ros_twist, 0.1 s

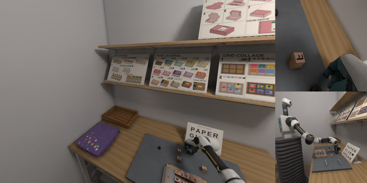R 463 -556 40, 0 0 -100, 100 9 0, 18, tips 15 23 124, 15 70 125, 6 43 74, -10 40 66, -22 39 60. Base. Camera 81 -31 757, 90 -24 -37, -26 -96 0

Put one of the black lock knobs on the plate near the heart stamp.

twist: {linear: {x: 0.000, y: 0.000, z: -0.025}, angular: {x: 0.00, y: 0.00, z: 0.00}}
gripper: {position: 0.019}
thumb: {thumb_x: 0.000, thumb_y: 0.000, thumb_z: 0.000}
index: {index_x: 0.000, index_y: 0.000, index_z: 0.000}
middle: {middle_x: 0.000, middle_y: 0.000, middle_z: 0.000}
ring: {ring_x: 0.000, ring_y: 0.000, ring_z: 0.000}
little: {little_x: 0.000, little_y: 0.000, little_z: 0.000}
cmd_vel: {linear: {x: 0.000, y: 0.000}, angular: {z: 0.00}}
